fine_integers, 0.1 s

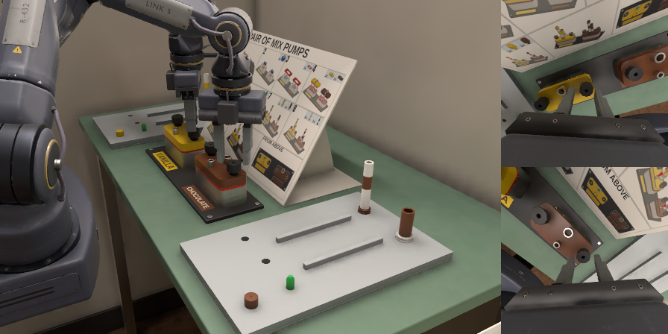R 423 -158 90, 0 0 -100, 78 -63 0, 37. L 423 51 90, 0 0 -100, -42 -91 0, 37. Base. Camera 83 -877 439, 42 80 -42, 88 -47 -1
42276,-15845,9016,-28342,-13482,54,3722,42267,5078,9045,30627,-6832,38,3725,0,0,0

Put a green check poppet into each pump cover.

41765,-18649,10066,-27061,-15902,74,3722,41738,7809,10584,31129,-4556,65,3724,-7,-6,0
